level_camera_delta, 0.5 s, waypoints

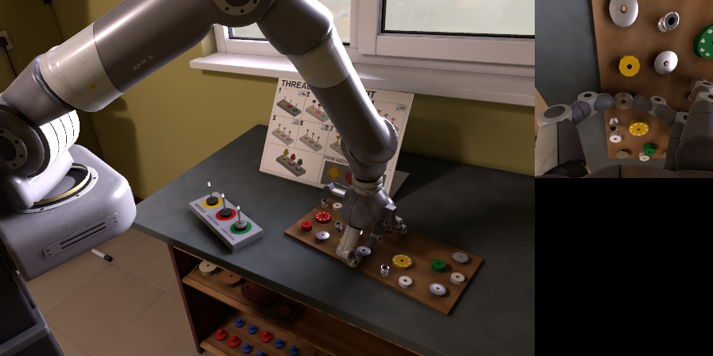R 162 624 683, 0 100 0, 71 0 71, 28, tips 0 -28 158, 30 111 168, 0 23 160, -30 114 166. Camera 1406, -5 51 86, 100 9 0

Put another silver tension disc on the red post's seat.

R430460540499501500486t500501500i500500500m500497499
